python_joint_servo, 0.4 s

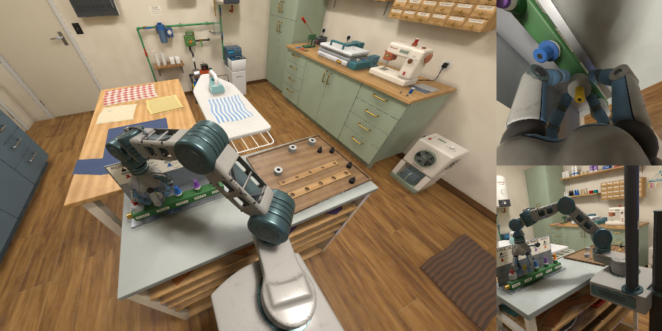R joints 10 -56 35 78 0 67 -54, 541 302 96, 0 0 -100, -17 98 0, 49, tips 0 -34 158, 35 0 158, 0 34 157, -34 0 158. Torso joints 591. Base. Head -23 46. Camera 15 131 704, 64 -27 -72, -39 -92 0
arm.servo_j([0.174, -0.983, 0.617, 1.353, 0.003, 1.173, -0.939])
arm.gripper.move(0.049)
arm.move_thumb(0.000, -0.034, 0.158)
arm.move_index(0.035, 0.000, 0.158)
arm.move_middle(0.000, 0.034, 0.157)
arm.move_ring(-0.034, 0.000, 0.158)
torso.move(0.591)
base.move(0.000, 0.000, 0.000)
head.move(-0.400, 0.799)

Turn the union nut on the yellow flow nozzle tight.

arm.servo_j([0.203, -1.020, 0.634, 1.324, 0.007, 1.186, -1.855])
arm.gripper.move(0.043)
arm.move_thumb(0.000, -0.029, 0.158)
arm.move_index(0.029, 0.000, 0.158)
arm.move_middle(0.000, 0.029, 0.157)
arm.move_ring(-0.028, 0.000, 0.158)
